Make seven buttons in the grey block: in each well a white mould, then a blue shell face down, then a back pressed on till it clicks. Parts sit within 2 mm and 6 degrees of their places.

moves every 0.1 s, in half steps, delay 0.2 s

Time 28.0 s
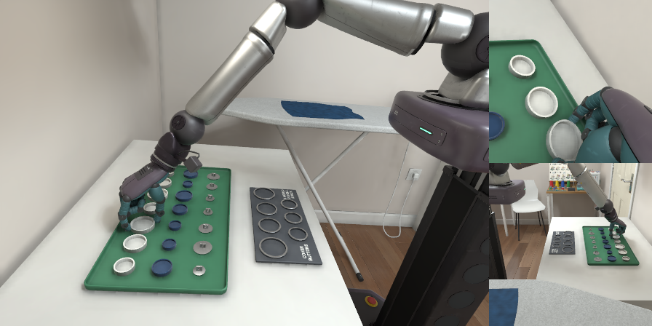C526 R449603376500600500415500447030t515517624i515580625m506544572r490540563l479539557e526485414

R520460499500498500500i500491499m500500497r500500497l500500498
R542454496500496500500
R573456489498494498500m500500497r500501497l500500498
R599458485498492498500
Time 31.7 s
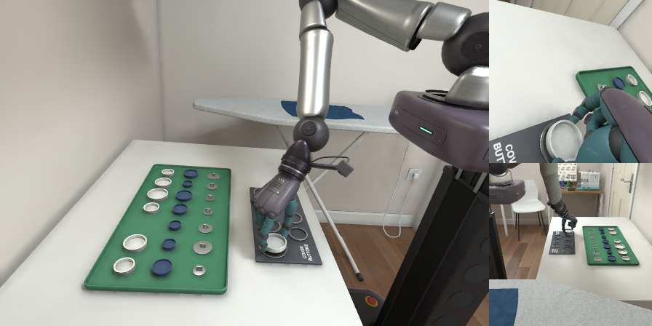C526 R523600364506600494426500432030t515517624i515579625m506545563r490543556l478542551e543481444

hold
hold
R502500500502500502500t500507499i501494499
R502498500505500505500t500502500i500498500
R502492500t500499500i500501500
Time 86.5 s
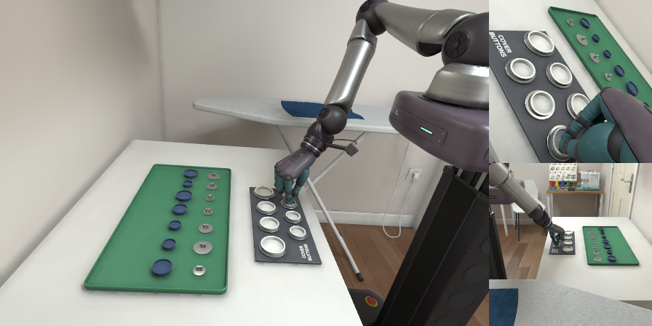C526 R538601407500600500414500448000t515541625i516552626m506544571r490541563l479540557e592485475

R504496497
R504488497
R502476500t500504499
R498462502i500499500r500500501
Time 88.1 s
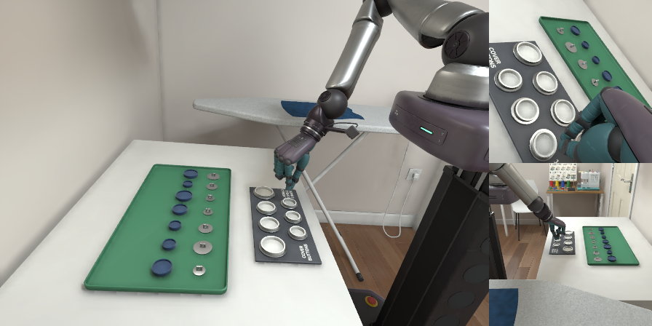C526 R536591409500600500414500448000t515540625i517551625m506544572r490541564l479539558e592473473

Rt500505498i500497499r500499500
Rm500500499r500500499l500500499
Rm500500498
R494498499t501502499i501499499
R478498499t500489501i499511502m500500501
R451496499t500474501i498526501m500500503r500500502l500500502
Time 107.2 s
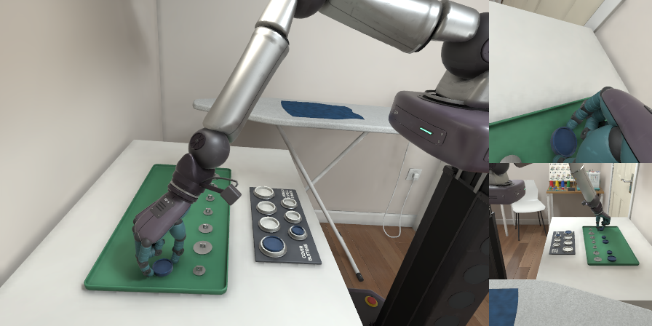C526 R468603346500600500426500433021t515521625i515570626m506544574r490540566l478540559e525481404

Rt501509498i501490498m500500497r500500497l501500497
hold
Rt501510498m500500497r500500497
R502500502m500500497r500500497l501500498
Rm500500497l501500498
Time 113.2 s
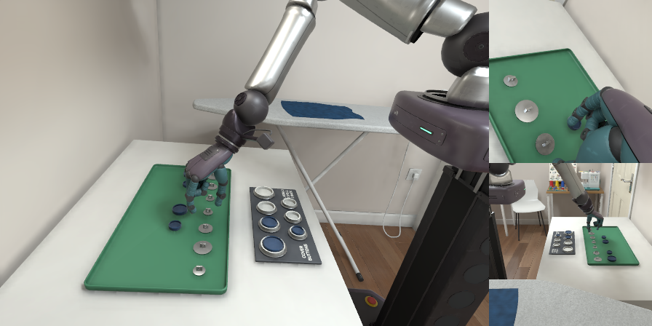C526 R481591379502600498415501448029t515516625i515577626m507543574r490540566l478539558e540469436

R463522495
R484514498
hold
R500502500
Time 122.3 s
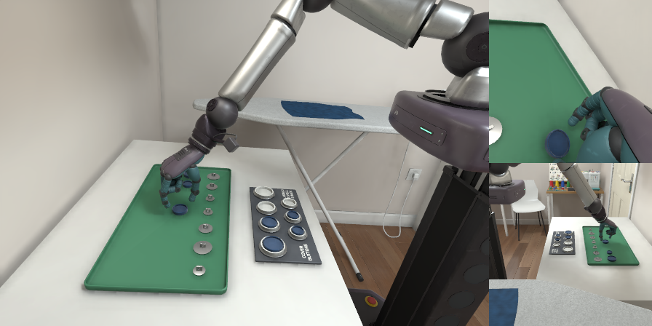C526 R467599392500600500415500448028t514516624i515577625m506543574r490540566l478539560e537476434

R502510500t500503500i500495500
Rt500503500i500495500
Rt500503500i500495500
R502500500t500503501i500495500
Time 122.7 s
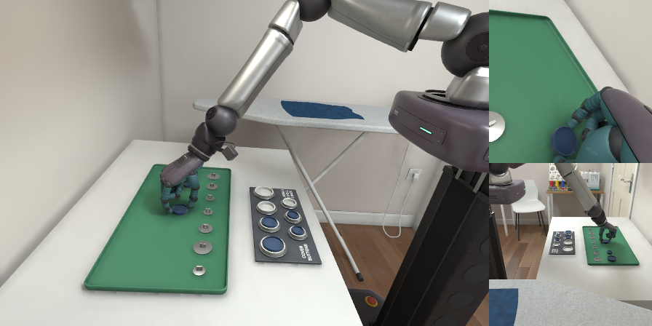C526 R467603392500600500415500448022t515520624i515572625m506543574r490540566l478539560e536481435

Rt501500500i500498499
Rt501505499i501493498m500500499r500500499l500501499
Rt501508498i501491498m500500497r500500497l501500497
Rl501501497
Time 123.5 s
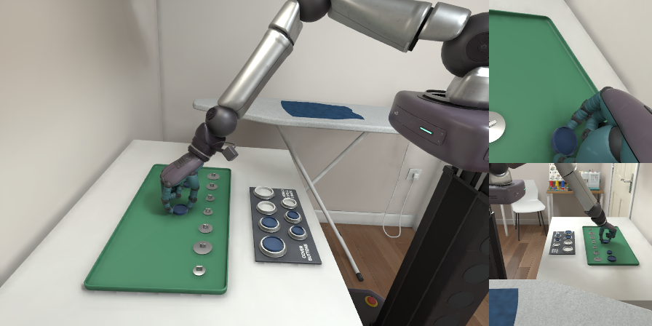C526 R467603392500600500415500448020t515522624i515570625m506543571r490540563l479540557e536481435

R529452504t500508499m500500497r500500497l500500498
R556446510496500499500
R587448515493500495500m500500497r500501498l500501498
R610454518491500495500
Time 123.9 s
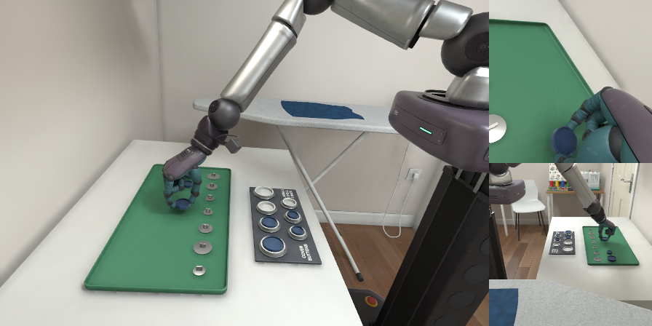C526 R470597393500600499415500448020t515522624i515569625m506543567r490540559l479540553e539475437

R624460520491500495500
R630468519491500495500m500501498r499501499l500501499
R634474521491500493500
R634480519
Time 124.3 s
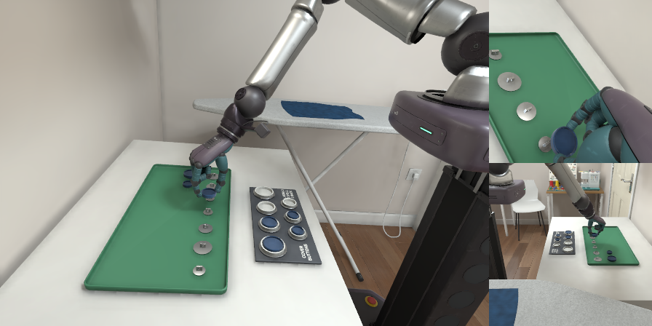C526 R486590395502600495414499448020t515522624i515569625m506543565r490541558l479541552e548470446

R632486521493500493500m500501499r500501499l500500499
R622494516493498495500
R605504515493498495500
R578510511e565526545
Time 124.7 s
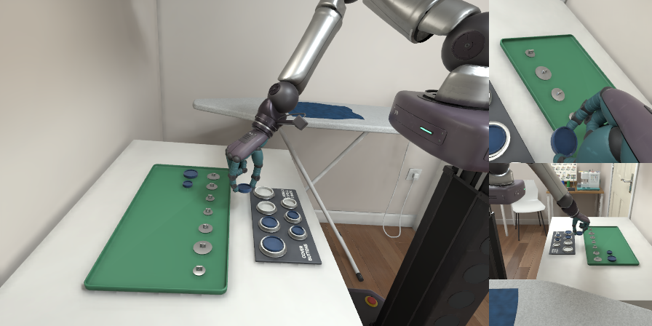C526 R508587398505599491414500448020t515522624i515569625m506545563r490542557l478542551e564468458

R552516507496500499500e543528532
R529514502498500498500e523522519
hold
hold
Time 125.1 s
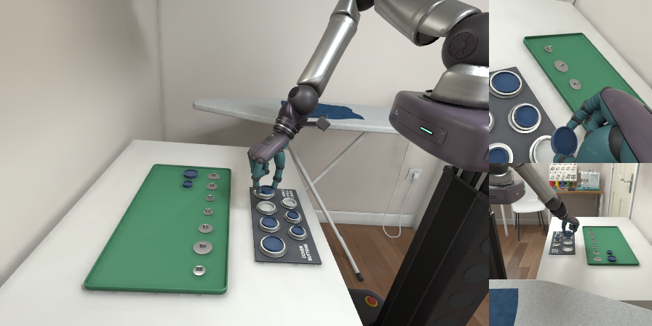C526 R520589400507599488415500448021t515522624i515569625m506545563r490542556l478542551e575471466

hold
hold
hold
R502522500
R502544500
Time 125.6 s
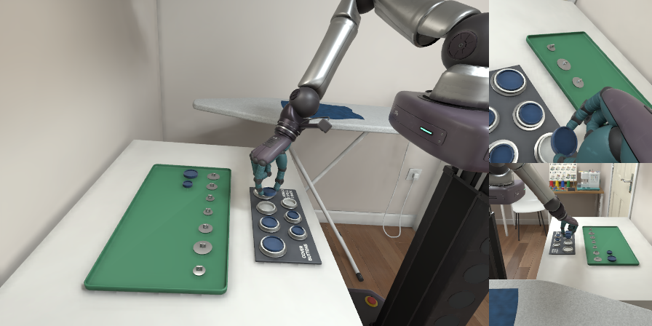C526 R521590400507599488415500448021t515522624i515569625m506545563r490542556l478542551e576472467

R502554500
R502548500
R500532500
R500520500
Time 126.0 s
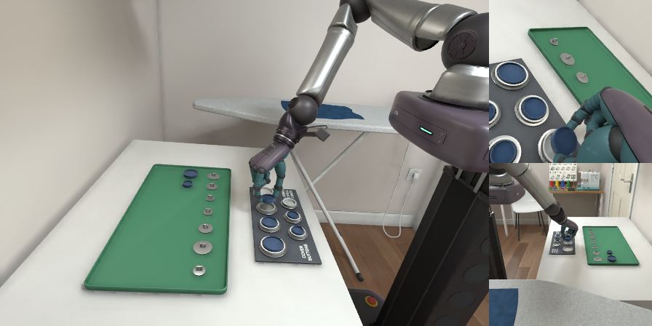C526 R521597400507599488415500448021t515522624i515569625m506545563r490542556l478542551e575480469

R500510500
hold
Rt499508499r500501499
R502500500
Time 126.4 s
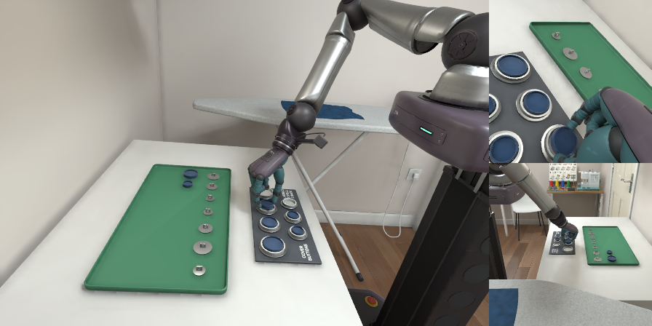C526 R521600400507599488415500448021t515522624i515569625m506545563r490542556l478542551e575483470

hold
hold
R502500500504500501500t500505499i501495499
R502498498507500503500t500501500i500499500
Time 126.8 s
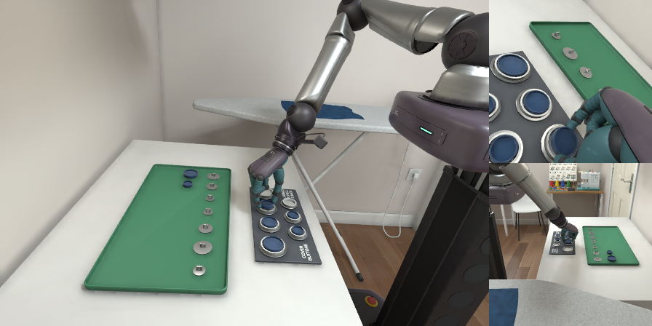C526 R521600400507599488415500448021t514522624i515569625m506545563r490543556l478542551e575483470

R502492498t500498500i500502500
R500484498505500503500t500496500i500504500
R494474501t500495500i500506500m500500501r500499501l500500501
R483466507t501496500i500505500m500499505r500498504l500499504
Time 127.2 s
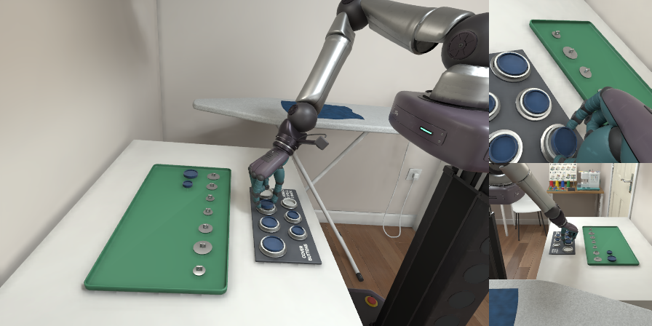C526 R521600400506599491415500448023t514520624i515571625m506545563r490543556l478542551e575483470

R460462516502500502500t501499500m500498507r500497505l501497504
R437464525503500504500t501500500m500498508r500499506l500499504
R413468537505500503500m500500506l500500502
R395474544505500503500m500500505r500500503l500500502
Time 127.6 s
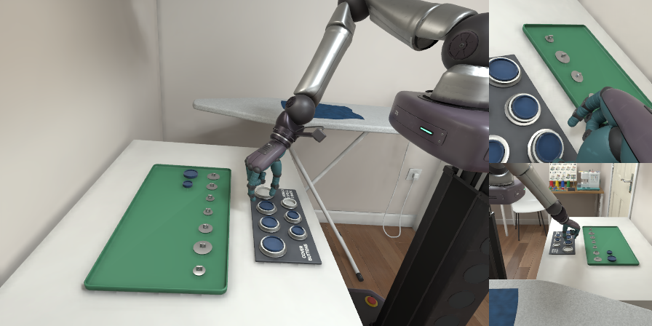C526 R517594402505600492415500448029t514516624i515576625m506544568r490540560l478540554e574478468

R384478548507500503500r500500502
R380484548r500500502l501500502
R378490548507500505500r500500502
R378496548r500500502l501500502
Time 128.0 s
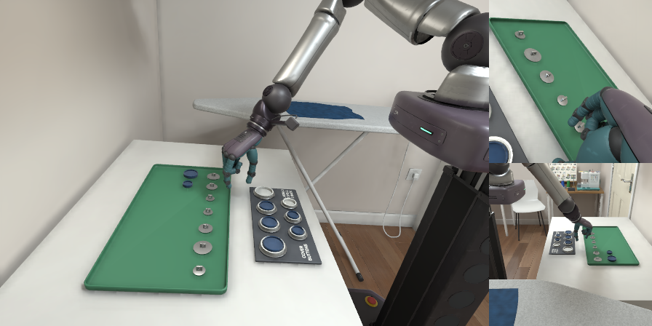C526 R498590410504600495415501448028t515516624i515577625m506543574r490540564l478539557e563468458

R380502548507502505500
R386510547e434524449
R401516541505500503500l500499501e441534456
R420522532505500503500
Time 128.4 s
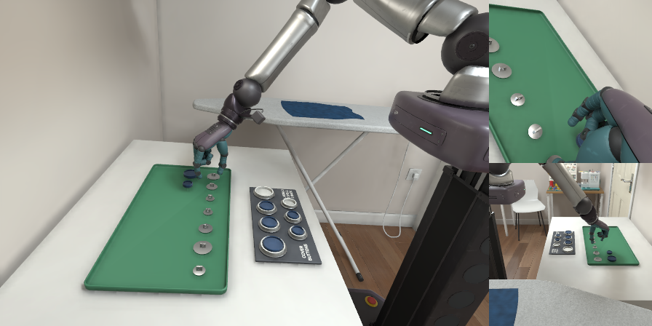C526 R480591418502600498415500448028t515516624i515577625m506543574r490540566l479539559e555469452

R446524520l500500501
R470520513
R487514506
hold
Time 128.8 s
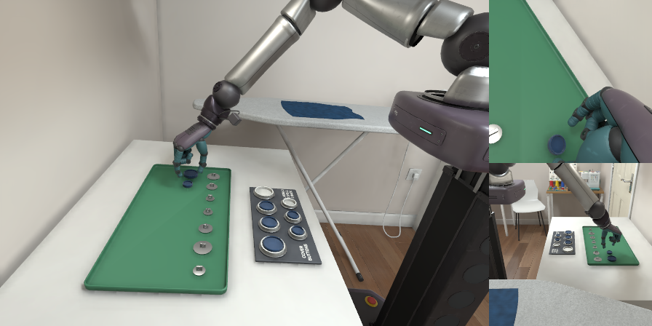C526 R467594423501600499415500448028t515516624i515577625m506543574r490540566l479539560e546474446

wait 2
R502498500
hold
R502508500t500505500i500495500
R502526500
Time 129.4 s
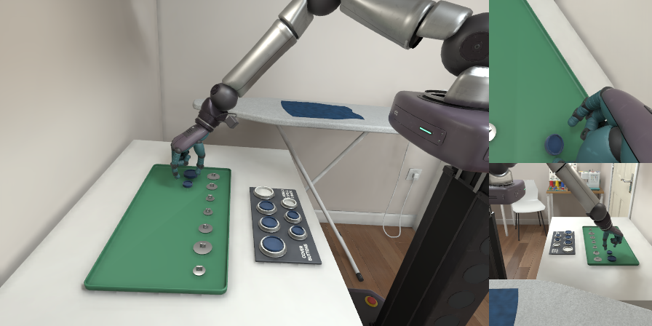C526 R466596423500600500414500448028t515516624i515577625m506543574r490540566l479539560e545477445

R502540498t500505500i500495500
R502542498t500504500i500495500
R502530498t500504500i500495500
R502516500t500504500i500495500
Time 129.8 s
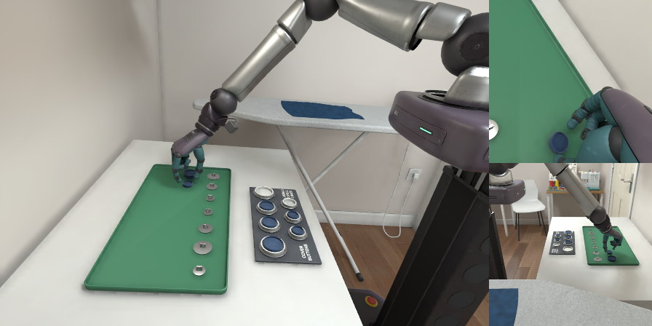C526 R466600423500600500415500448021t515521624i515572625m506543574r490540566l479539560e544480446

R502506500500500502500t500504500i500495500
Rt500504500i500495500
Rt500502500i500497500
Rt501504499i501496499l500500499
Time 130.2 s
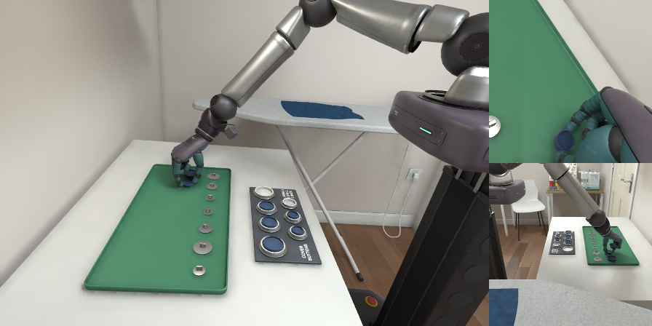C526 R466603423500600500414500448015t515525625i515567626m506543574r490540566l479539560e544483447

Rt501508498i502491497m500500497r500500497l500500497
Rl501500497
Rt501509498i501490498m500500497r500500497
Rm500500497r500500497l501501497
R502496500m500500497
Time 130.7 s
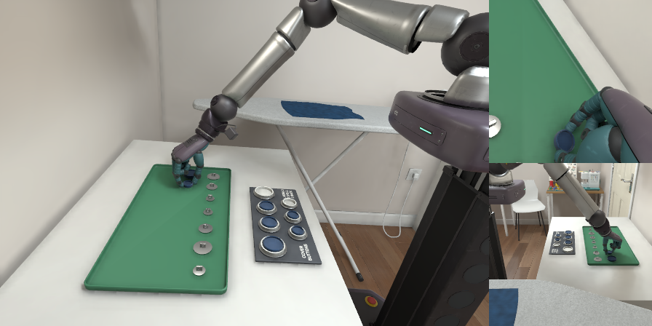C526 R466603423500600500414500448013t515526624i516565625m507543572r490540564l479539557e544484447

R502486500i501491498m500500497r500500497
R504472499m500500497r500500497l500500498
R521458495498500498500
R547450491m500500497r500501497l500500498
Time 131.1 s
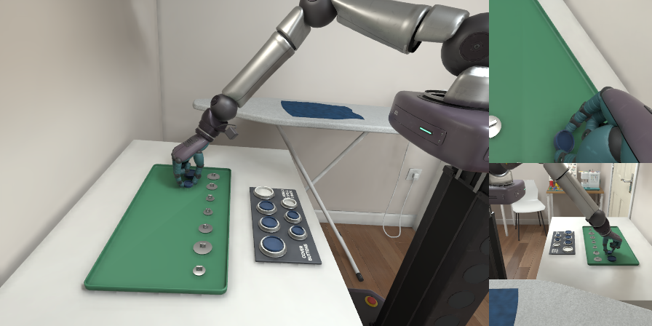C526 R466603423500600500415500448013t515526624i515565626m507543569r490540561l479540555e544483447

R582450482495500497500
R612454477493500497500m500500497l500501498
R631460472493500495500
R639466469491500495500m500501498r499501499
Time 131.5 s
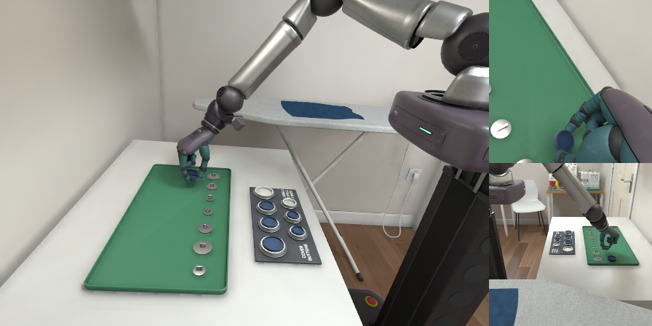C526 R472596422501600499414500448013t515526624i515565626m507543565r490541557l479540552e549476449

R643472469491500495500
R645478468491500495500
R645482468493500495500m500501500r500502499l500501500
R645486468493498495500
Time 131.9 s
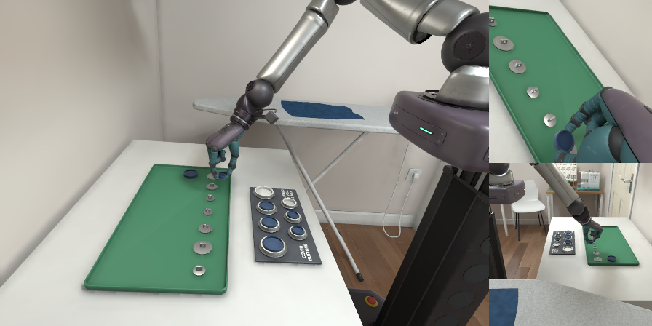C526 R494590417503600494414500448013t515526624i515565626m507544563r490542556l478541551e563468458

R643490467491498493500
R639494469
R621500472493500495500
R600508477493500497500
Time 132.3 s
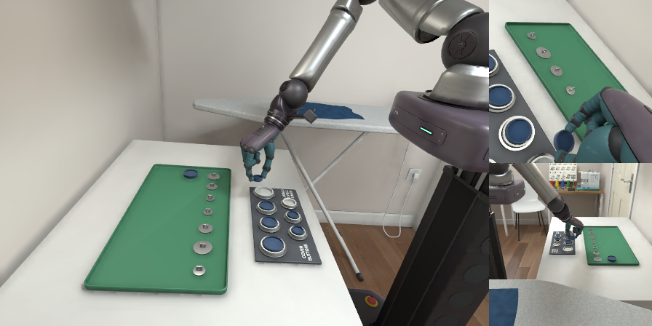C526 R517588412505599491414500448014t515526624i515565626m507545563r490543556l478542551e579467466

R570514484495500497500
R543516490
R521512493
R510506497
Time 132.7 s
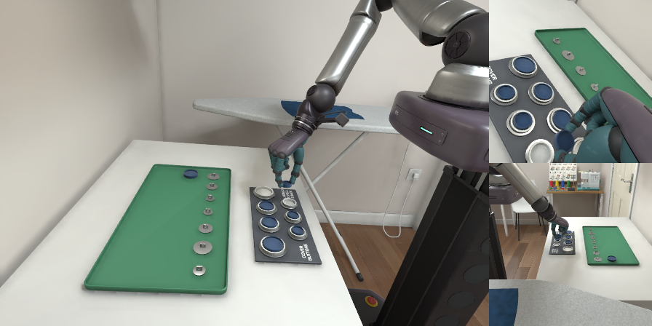C526 R535588408507599487414499448014t515526624i515565626m507545563r490543556l478542551e592470472

hold
hold
hold
R502522498
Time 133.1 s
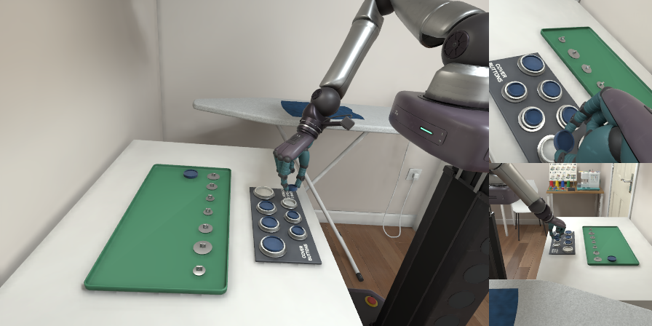C526 R537590407508599486414500448014t515526624i515565626m507545563r490543556l478542551e593472472

R502544498
R502554498
R502546500
R502532500
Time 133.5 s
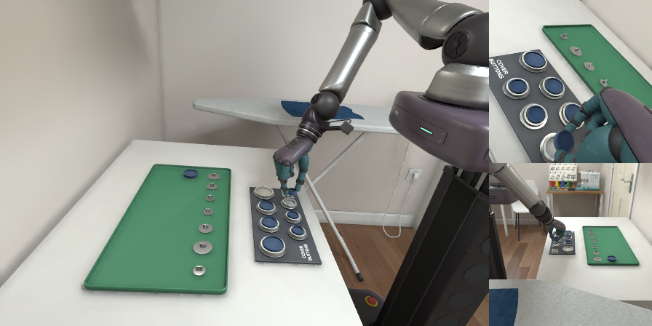C526 R537594407508599487415500448014t515526624i515565626m507545563r490543556l478542551e593475473

R502520500
R500510500
R500506500
hold
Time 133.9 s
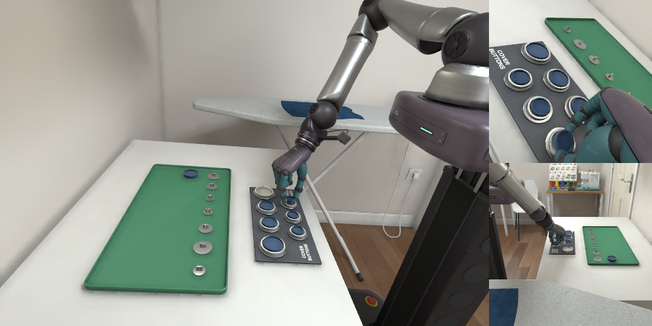C526 R538599407508599486415500448014t515526624i515565626m507545563r490543556l478542551e593482475

hold
hold
R502500500504500501500t500505499i500496499e508508503
R502498500507500503500t500501500i500499500e513508504
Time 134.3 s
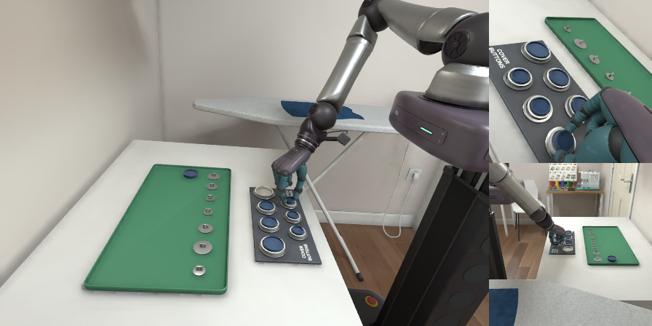C526 R537600407508599486415500448014t515526624i515565626m507545563r490543556l478542551e592483475

R502492498507500503500t500498500i500502500e510502502
R500484498t500496500i500504500e502488498
R490474501502500502500t500489500i500512500m500500502r500499502l500499501e493470493
R477468509502500502500t500483500i500518500m500499507r500496504l501498505
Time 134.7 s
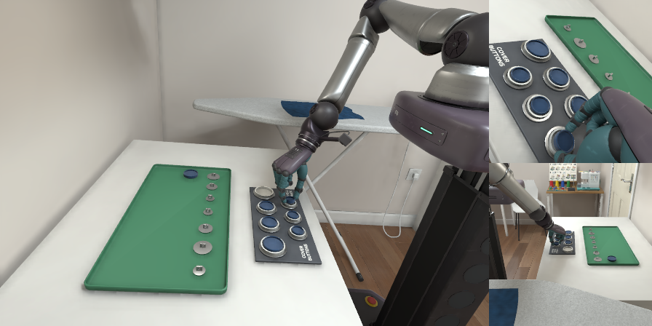C526 R537599407507599489415500448016t515525625i515567626m507545563r490543556l478542551e594484475

R454466519t500488500i500514500m500498507r500499505l500499503
R430466531502500502500m500499508r500497505l501498506
R403470541505500503500r500500506
R384474548505500503500m499500504
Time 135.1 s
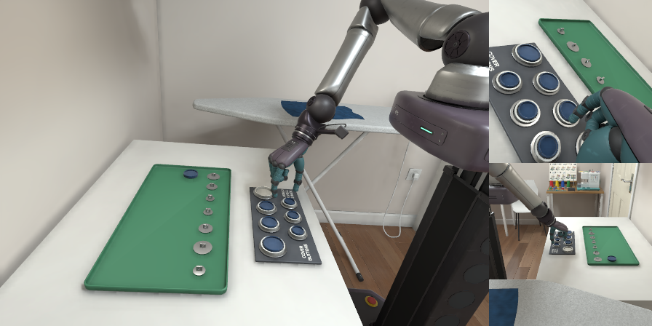C526 R533595409506599490415500448038t515510625i515583626m507543569r490541560l478540555e592478474

R372480553507500503500l500500502
R367484556507500505500r500500502
R367488556
R367492556505500505500
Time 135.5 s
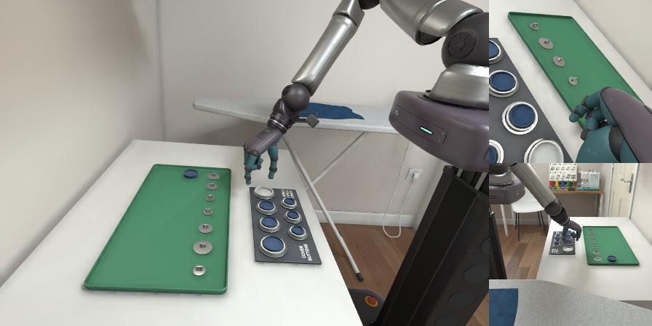C526 R514591418505600493415501448039t515510624i515584626m506543574r490540565l479539559e580469468

R367496556507500505500
R366500554
R370506554507500505500e418526450
R374510553e420540451
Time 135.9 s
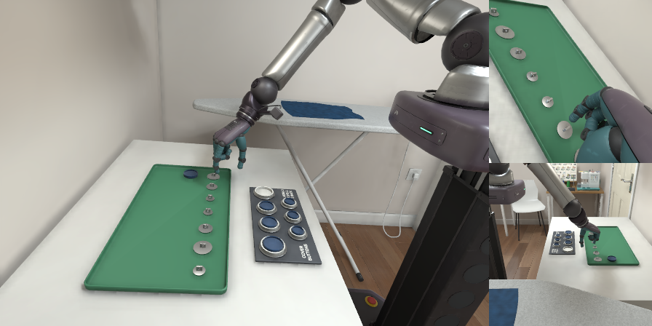C526 R492590427503600496415500448039t515510624i515584626m506543574r490540566l478539559e566468460

R391516544505500503500
R413520537505500503500
R441522525
R466520515
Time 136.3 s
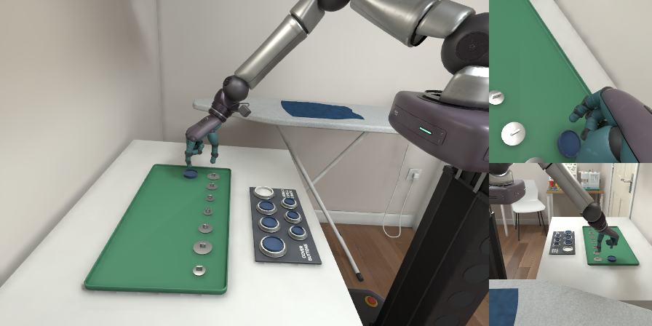C526 R472592436501600498415500448039t515510624i515584626m506543574r490540566l478539559e553473452

R485514506
hold
hold
R500498500
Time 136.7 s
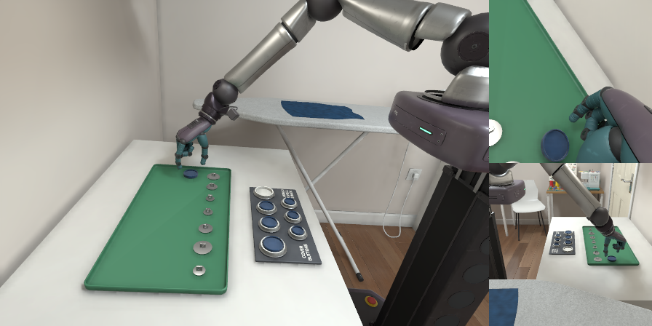C526 R466596438500600499415500448039t515510624i515584626m506543574r490540566l478539559e548479450

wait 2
R500518500t500504500i500496500
R500534500
R500544500t500504500
R502538498t500504500i500495500
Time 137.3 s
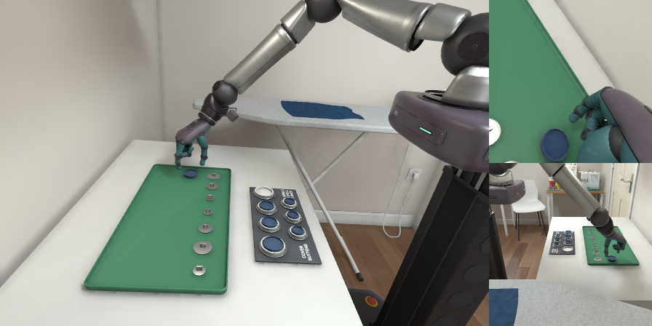C526 R466597439500600500415500448037t515511624i515582626m506543574r490540566l478539559e548480450

hold
R502510498t500503500i500495500
Rt500504500i500494500
Rt500504500i500494500
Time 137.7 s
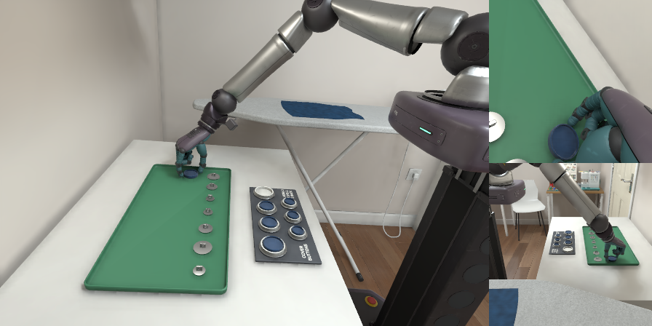C526 R465603439500600500415500448030t515515624i515577626m506543574r490540566l478539559e547486450

Rt500504500i500493500
Rt500501500i500496499
Rt500506499i500492498m500500498r500500498l501500499
Rt501509499i501490498m501500497r500500497l501500497
hold
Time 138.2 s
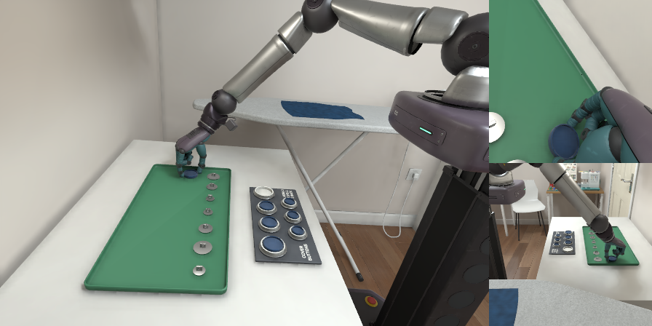C526 R465603439500600500415500448026t515518625i515574626m506543574r490540566l478539559e547486450

Rt500510498i501490498m500500497r500500497
R502492500m500500497r500500497l501500498
R502478500m500500497l501501498
R512462496t500509499m500500497r500500497l500500498
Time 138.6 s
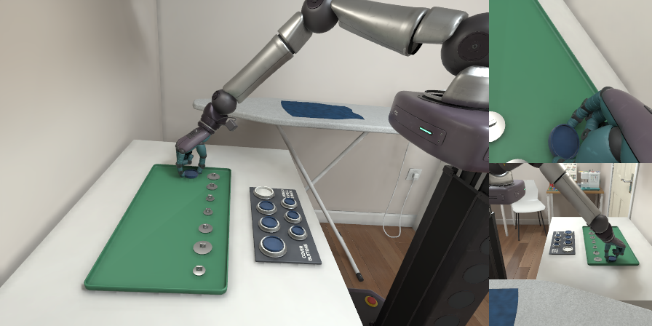C526 R465603439500600500415500448025t515518624i515573625m506543570r490540563l479539556e547486450

R531452489t501509499m500500497r500500497l500500498
R558446479498500498500
R590448468495500497500i501491499m500500497r500501497l500501498
R613454459493500495500
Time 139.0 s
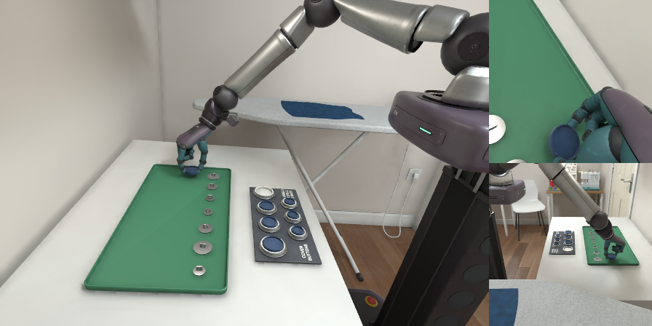C526 R467599438500600500415500448025t515518624i515572625m506543567r490540560l479540554e548482451

R629460455491500495500
R632468452491500495500m500501498r499501499l500501499
R634474452491500495500
R636480451493500495500
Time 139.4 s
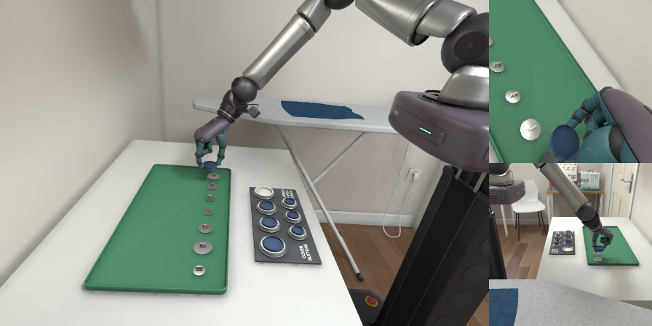C526 R483591432502600497415500448025t515518624i515572626m506543564r491541557l479540552e559471456

R634486452493500495500m500501500r500502499l500501499
R625494455493500495500
R605504460
R580510470495498497500
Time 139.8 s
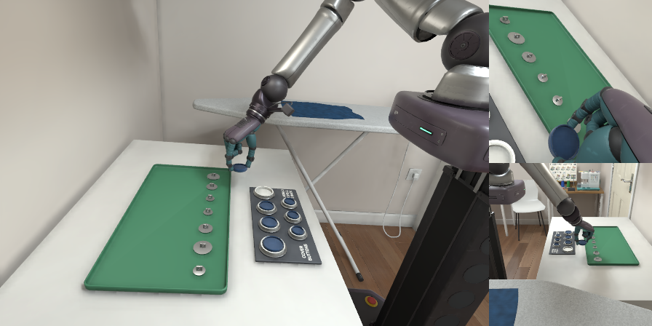C526 R505587425504600493414500448026t515518624i515572626m506544563r490542556l478541551e574465463

R552514480
R531514489
hold
hold
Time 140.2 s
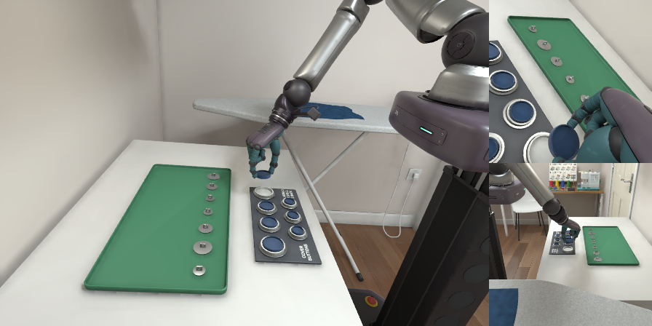C526 R519589419506599490415500448026t515518624i515572626m506545563r490543556l478542551e583467468

R502500498
hold
hold
R500522498
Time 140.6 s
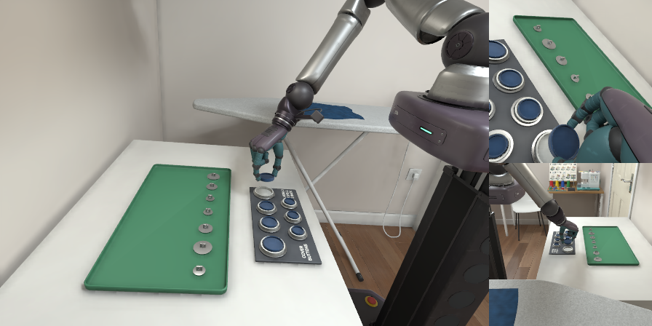C526 R521590418506599490415500448026t515518624i515572626m506545563r490543556l478542551e584468468

R500546498
R500554498
R500546498
R500532500
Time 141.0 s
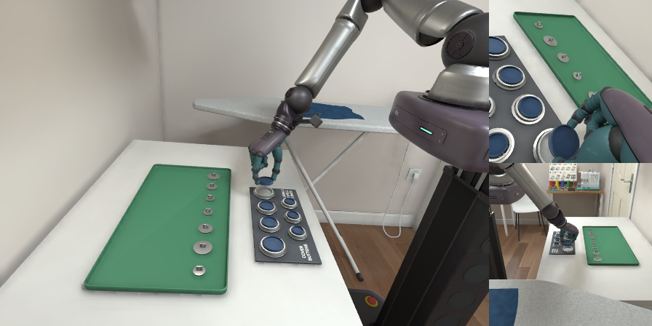C526 R521594418507599489415500448026t515518624i515572626m506545563r490543556l478542551e583471469

R502520500
R500510502
hold
R502502500
